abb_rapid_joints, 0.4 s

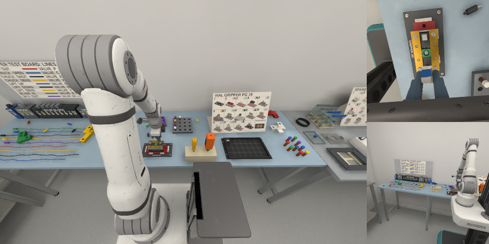R joints 89 16 131 0 32 -88, 69 -378 132, 0 0 -100, -1 -100 0, 17. Torso joints 525. Base. Head -90 46. Camera -77 70 737, 0 -70 -72, -100 0 0
MoveAbsJ [88.6,16.4,131.3,0.0,32.5,-88.2], vmax, fine, tool0;
g_MoveTo 17.4;
Set_torso [524.8];
Set_base [0.0,0.0,0.0];
Set_head [-90.0,45.9];

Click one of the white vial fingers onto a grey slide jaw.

MoveAbsJ [88.6,19.1,132.0,0.0,29.1,-88.2], vmax, fine, tool0;
g_MoveTo 0.0;
Set_head [-89.9,45.9];
